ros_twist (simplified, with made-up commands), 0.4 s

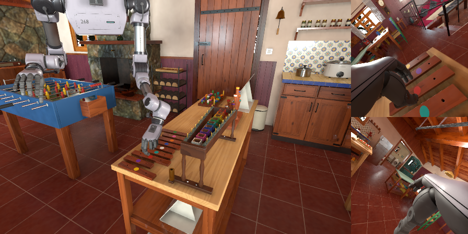R 329 -279 370, 50 -3 -87, 87 9 49, 96, tips 15 -12 123, 26 105 124, 5 106 125, -16 106 122, -40 102 103. L 390 146 54, 0 0 -100, -64 77 0, 39, tips 15 -20 124, 23 -73 125, 5 -74 125, -11 -40 66, -27 -38 59. Base. Camera 1204 -38 574, -86 35 -38, 38 93 -1

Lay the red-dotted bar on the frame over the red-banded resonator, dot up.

right_twist: {linear: {x: 0.000, y: 0.000, z: 0.000}, angular: {x: 0.00, y: 0.00, z: 0.00}}
right_gripper: {position: 0.096}
right_thumb: {thumb_x: 0.000, thumb_y: 0.000, thumb_z: 0.000}
right_index: {index_x: 0.000, index_y: 0.000, index_z: 0.000}
right_middle: {middle_x: 0.000, middle_y: 0.000, middle_z: 0.000}
right_ring: {ring_x: 0.000, ring_y: 0.000, ring_z: 0.000}
right_little: {little_x: 0.000, little_y: 0.000, little_z: 0.000}
left_twist: {linear: {x: 0.000, y: 0.002, z: -0.075}, angular: {x: 0.00, y: 0.00, z: 0.02}}
left_gripper: {position: 0.038}
left_thumb: {thumb_x: 0.000, thumb_y: 0.000, thumb_z: 0.000}
left_index: {index_x: 0.000, index_y: 0.000, index_z: 0.000}
left_middle: {middle_x: 0.000, middle_y: 0.000, middle_z: 0.000}
left_ring: {ring_x: 0.000, ring_y: 0.000, ring_z: 0.000}
left_little: {little_x: 0.000, little_y: 0.000, little_z: 0.000}
cmd_vel: {linear: {x: 0.000, y: 0.000}, angular: {z: 0.000}}
